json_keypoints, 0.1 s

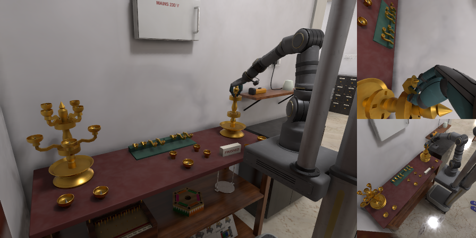R 503 -93 269, 26 -26 -93, 74 68 2, 4, tips 12 30 104, 20 46 105, 5 46 105. Base. Camera -349 845 523, 80 -51 -32, -53 -85 1
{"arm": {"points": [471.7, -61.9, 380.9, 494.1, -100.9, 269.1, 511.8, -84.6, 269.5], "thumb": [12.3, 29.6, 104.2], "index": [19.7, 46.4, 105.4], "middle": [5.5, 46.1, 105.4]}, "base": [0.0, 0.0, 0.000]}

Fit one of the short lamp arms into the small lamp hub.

{"arm": {"points": [466.7, -68.3, 380.8, 494.3, -103.5, 269.0, 507.6, -88.5, 269.4], "thumb": [12.5, 36.9, 102.0], "index": [19.0, 43.1, 104.3], "middle": [5.3, 42.1, 103.7]}}
